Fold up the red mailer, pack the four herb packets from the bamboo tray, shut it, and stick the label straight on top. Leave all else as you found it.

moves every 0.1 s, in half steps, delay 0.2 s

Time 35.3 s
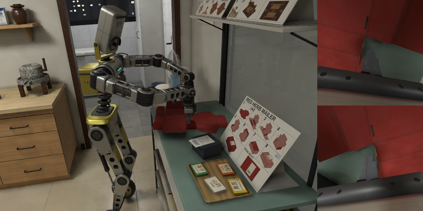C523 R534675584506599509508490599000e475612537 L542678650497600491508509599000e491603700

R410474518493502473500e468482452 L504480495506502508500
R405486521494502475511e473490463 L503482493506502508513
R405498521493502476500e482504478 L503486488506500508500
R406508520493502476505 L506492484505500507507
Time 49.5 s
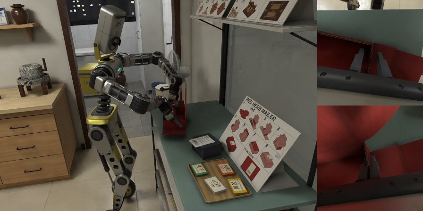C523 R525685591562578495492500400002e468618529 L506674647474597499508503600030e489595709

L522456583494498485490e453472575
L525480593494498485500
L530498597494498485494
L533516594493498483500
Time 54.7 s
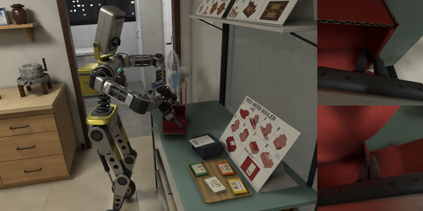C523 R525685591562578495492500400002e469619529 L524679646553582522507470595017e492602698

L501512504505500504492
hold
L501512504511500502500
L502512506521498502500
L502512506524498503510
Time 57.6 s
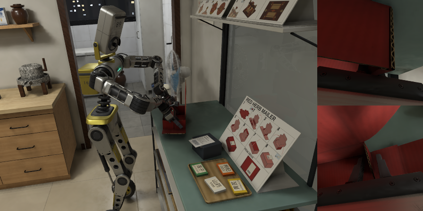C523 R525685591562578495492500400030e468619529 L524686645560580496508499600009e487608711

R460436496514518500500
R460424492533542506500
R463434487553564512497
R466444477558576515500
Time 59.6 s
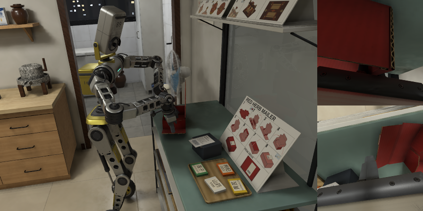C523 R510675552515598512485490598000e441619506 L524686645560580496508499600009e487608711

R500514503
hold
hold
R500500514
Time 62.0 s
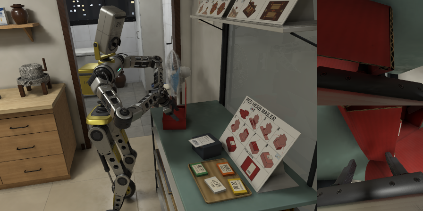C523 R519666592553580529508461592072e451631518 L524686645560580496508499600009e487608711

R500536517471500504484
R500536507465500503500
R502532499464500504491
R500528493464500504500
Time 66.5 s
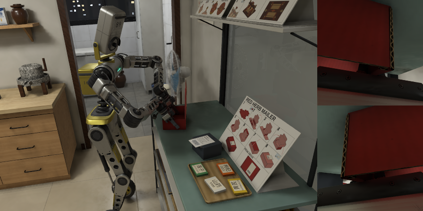C523 R519687592559580492508504600016e459637530 L523686645560580496508499600009e487609710

R462444502 L462446502e498468514
R454434504 L452436502
R455434503499500498520 L455436505502502499496
R471422494500500503500e510470486 L474430504502504503500
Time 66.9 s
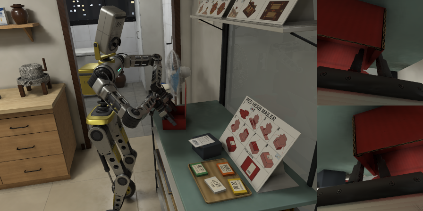C523 R514678592561579495509500600030e457635527 L518678645561579494508501600030e486605713

R486416478500498507533e511454477 L490426507506508508486
R492440437501498512500 L495424523510520515500
R488474398500498514521 L493426545514528520488
R484502378500496514500 L489436567514532520500
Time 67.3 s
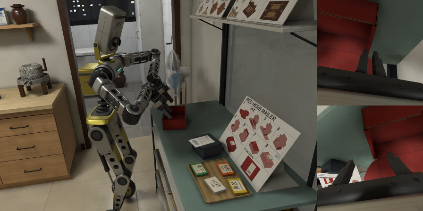C523 R508661586557582496508500600083e456627519 L513661648556582493517497599012e483593721

R482518372499496513500 L487450581511532519500e417462584
R484522371498498511500 L487460588510532520500
R484524371500498510500 L485460589510532520500
R486524370501498512500 L486460591508532519500
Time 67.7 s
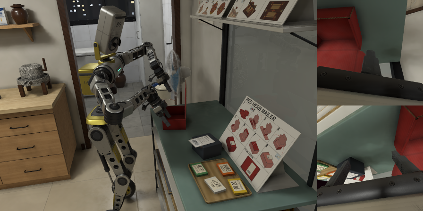C523 R504664558549587497505500600101e434616502 L510649665541590489540492591000e466584738

R484524371501498512500 L488460590507532517500
R485522373501498512500 L488462590506534518500
R484522371499498513500 L487462588504536519500
R484524374499496516500 L488468575505540521500
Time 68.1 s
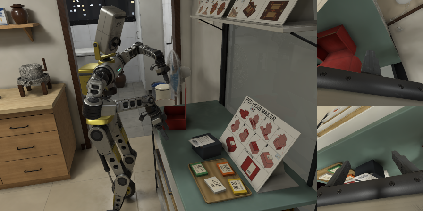C523 R501668534542591499504500600101e419607497 L508641682528595485560494580000e452586747

R485522386500496517500 L490478554504540522500
R490514431501498512500 L495488528502526513500
R495504476 L500498510
hold
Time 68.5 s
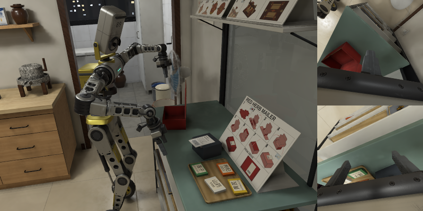C523 R497673508532595500502499600101e411601496 L505634696509598481581504559000e444589751

R498500501498500501500
L500500500501500502500
L500500500
R501500502
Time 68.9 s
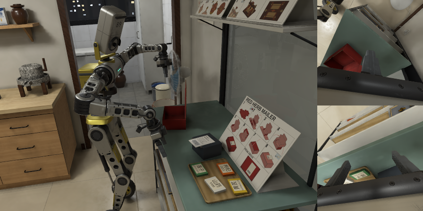C523 R497673507531595500502500600101e411601496 L505634696508598482581504558000e444589751

B499500500
B494500500
B484500500
B472500500
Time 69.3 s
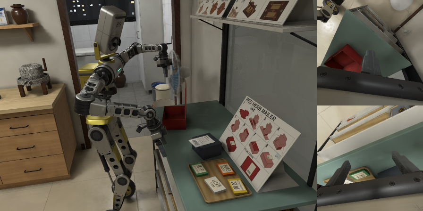C523 R497673508531595500502500600101e411601496 L505635696508598482581504558000e444589751

B461500499
B452500499
B444500499
B439500499
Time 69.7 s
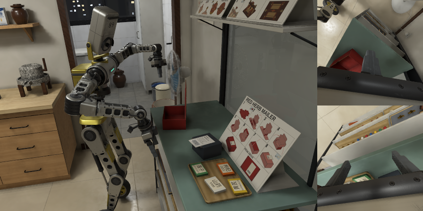C523 R480673509531595500502500600101e395601497 L489635697508598482581504558000e428588752

B436500499
B435500499
B435500499
B438500500
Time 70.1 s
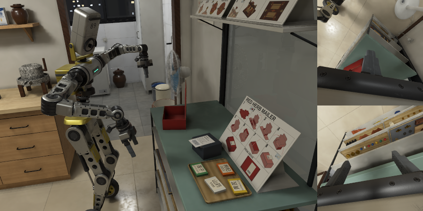C523 R452673511531595500502500600101e367601500 L461635700508598482581504558000e401589754

B443500500
B450500499
B459500499
B469500500
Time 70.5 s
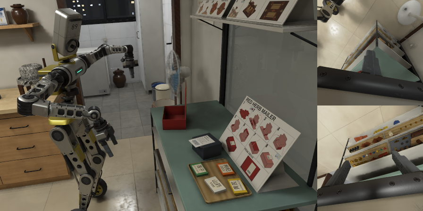C523 R426673513531595500502500600101e341601502 L436634702508598482581504558000e376589757

B479500500
B490500499
B500500496
B507500489
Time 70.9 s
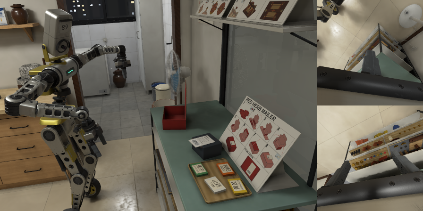C523 R416673514531595499502500600101e331601503 L426634702508598482582504558000e366589758

B512500479
R499500498 L502500499 B516500469
B520499460
R499502498 B524499452
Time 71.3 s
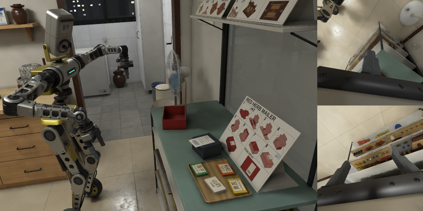C523 R414673508531595498508500600101e328601502 L435634696507598482585504553000e378589754

B528499445
L500500497 B532498438
B535497432
B538497428
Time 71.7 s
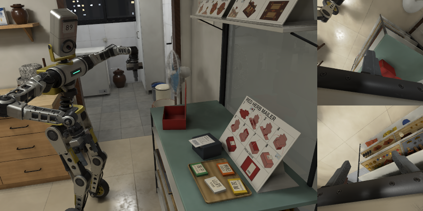C523 R404673493530595493524500597101e318600501 L455634675504598481592504538000e409588741

R499500498 B539498424
B540497421
L500500500 B541497420
B542497420
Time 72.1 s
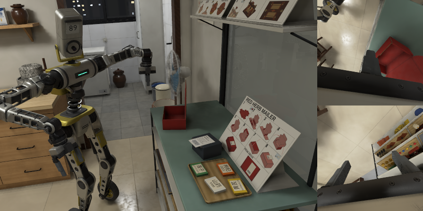C523 R386673475528595486546500589101e304600502 L478635640499598480599504516000e448588715

B541497421
B540497423
B538497426
B536498431
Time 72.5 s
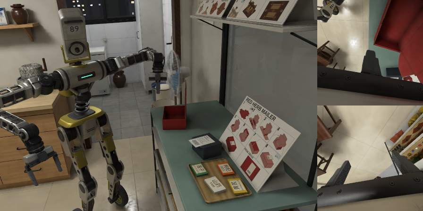C523 R363673460523595480566500575101e291600507 L492635598495598481600504492000e482588679

L500500500 B533498437
B529498443
R500500500 B525499450
B521500458
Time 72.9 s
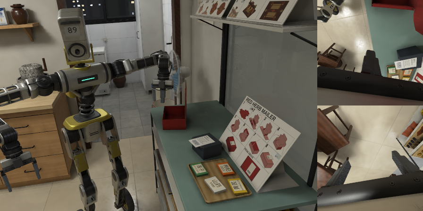C523 R343673453519595476579500561101e281600513 L497635563491598483596504473000e502588644

B517500467
L502500503 B513499476
R500500500 B508500485
R503500500 L500498503
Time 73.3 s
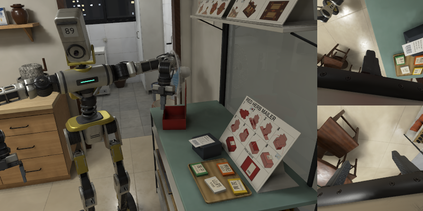C523 R332673451516595474585500552101e276600517 L496635544489598484593504463000e510588624

B501500504
B502500512
B504500520
B506500528
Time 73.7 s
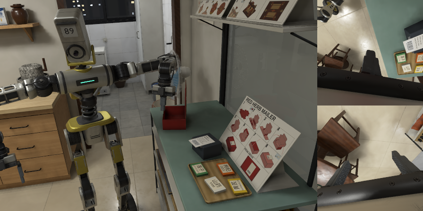C523 R332673450516595474585500552101e276601516 L496634544489598483593504463000e510588623

R502500499 L501502502 B508500535
R502500499 B509500542
R502500499500498500500 B510500548
L501500502 B511501555
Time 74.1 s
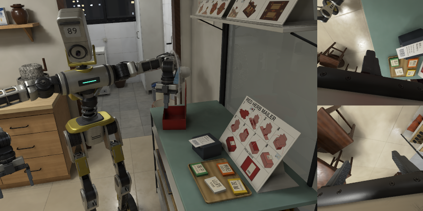C523 R350673442519595476579500561101e288601502 L503635553491598482596504473000e508589635

B512501560
R503500500 B513501566
B514501570
B515501574
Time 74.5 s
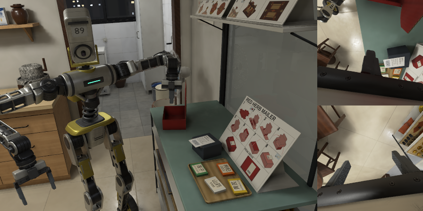C523 R376673435523595479568500573101e302601487 L510635569494598481599504488000e503589648

B516501577
B517501580
B517501581
B516501582
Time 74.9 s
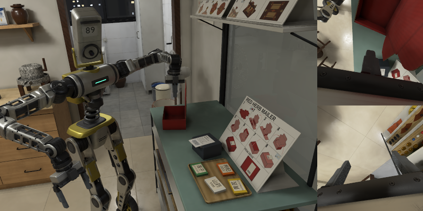C523 R422673433527595486547500588101e341601462 L516634596499598480599504514000e488589673

L498500501 B516502583
B517502582
B517501581
B516501579
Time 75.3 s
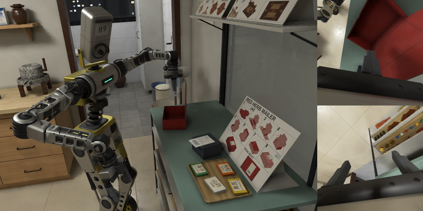C523 R465673442530595493523500597101e379601449 L515634624504598481592504538000e469589690

R500500500 B515501576
B514501572
B514501568
B513501563
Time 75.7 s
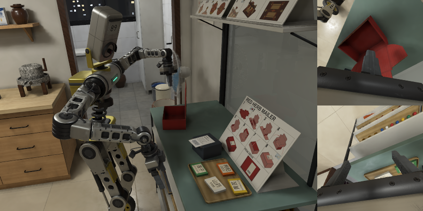C523 R502673459531595500500500600101e416601447 L508635648508598482581504559000e447589702

B512500557
L500500500 B510500551
R499500498 B509500545
B508501539
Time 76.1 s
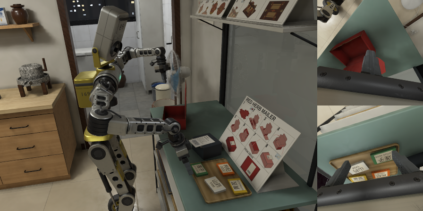C523 R526673478530595506483500598101e445601450 L500635665511598484569504572000e430589707

R499500498 L502500499 B506500531
B505500524
R498500497 B503500516
R498500497 L502500499 B502500508
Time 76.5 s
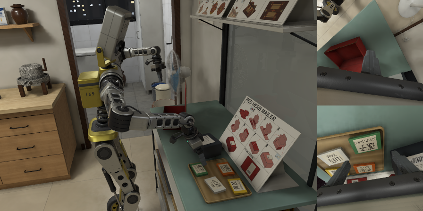C523 R539673490530595509473500596101e460601455 L494635673513598485562504579000e420589709

hold
hold
R500500500
hold
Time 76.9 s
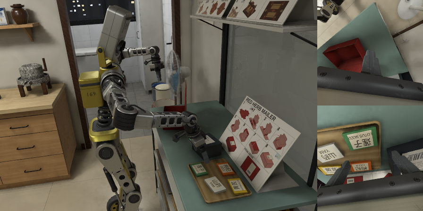C523 R540673491530595509471500596101e462601455 L493635674513598485560504580000e419589709

hold
R498496497
R480480480500502500500
R466468463500506500500
R470492468
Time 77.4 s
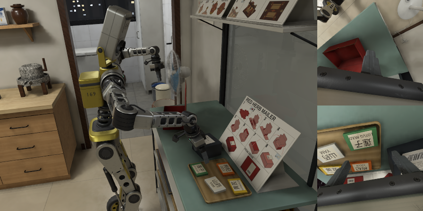C523 R538671489530595509472500596101e459599455 L493635674513598485560504580000e419589709

R483524483500502500500
R494526492
R498510497
hold
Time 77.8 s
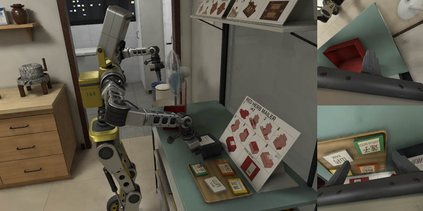C523 R534672485530595508474500597101e455595454 L493635674513598485561504580000e419589709

hold
R508530501496502515500
R514560502493502527500
R513566505495502521500
